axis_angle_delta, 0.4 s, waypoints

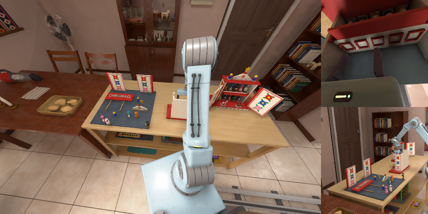R 449 -190 163, -28 13 -95, -40 -92 -1, 62. Base. Head -19 49. Camera 14 160 711, 62 -21 -76, -32 -95 0

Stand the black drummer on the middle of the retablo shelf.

position: 1.1 -0.4 4.9; rotation: 0.11 -0.19 0.98 13.6; gripper: 6.2
base: 0.0 0.0 0.0
